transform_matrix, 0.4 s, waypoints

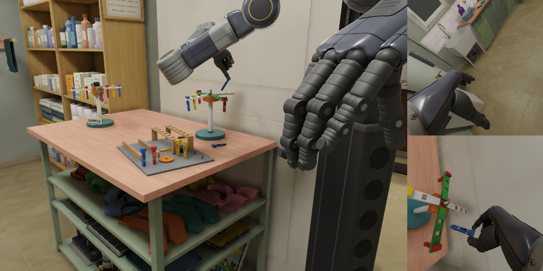R 25 -625 1094, -47 10 -87, -33 -94 7, 9, tips 15 29 125, 16 61 126, 6 44 69, -10 41 61, -22 40 55. L 284 405 1129, 0 0 -100, -100 0 0, 96, tips 15 12 123, 21 -106 124, 4 -106 125, -13 -107 122, -28 -104 102. Base. Camera 486 626 1215, -26 -92 -28, -96 27 0
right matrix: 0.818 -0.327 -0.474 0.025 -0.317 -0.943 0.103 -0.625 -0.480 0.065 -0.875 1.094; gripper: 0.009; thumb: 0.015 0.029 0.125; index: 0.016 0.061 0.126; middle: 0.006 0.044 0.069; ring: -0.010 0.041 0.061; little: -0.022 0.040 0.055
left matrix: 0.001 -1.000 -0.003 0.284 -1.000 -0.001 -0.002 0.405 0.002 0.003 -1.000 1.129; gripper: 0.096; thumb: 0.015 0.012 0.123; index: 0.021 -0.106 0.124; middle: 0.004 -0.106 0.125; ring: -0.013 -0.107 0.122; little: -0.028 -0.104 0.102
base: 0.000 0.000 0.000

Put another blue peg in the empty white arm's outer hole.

right matrix: 0.691 -0.003 -0.723 -0.006 -0.051 -0.998 -0.045 -0.682 -0.721 0.068 -0.690 1.094; gripper: 0.000; thumb: 0.015 0.034 0.123; index: 0.016 0.057 0.125; middle: 0.006 0.043 0.069; little: -0.021 0.040 0.055
left matrix: 0.001 -1.000 -0.002 0.284 -1.000 -0.001 -0.002 0.405 0.002 0.002 -1.000 1.129
